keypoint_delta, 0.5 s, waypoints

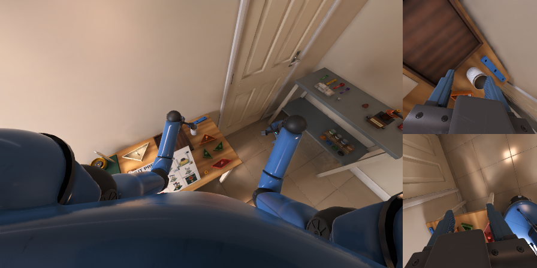R 389 643 362, 12 94 31, 32 26 -91, 62. L -145 777 505, -1 94 35, 38 -32 87, 59. Base. Camera 962, 0 87 50, 100 0 0

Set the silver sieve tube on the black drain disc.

R568505468529497499503499493 L552520510540500505452500495 B500500500
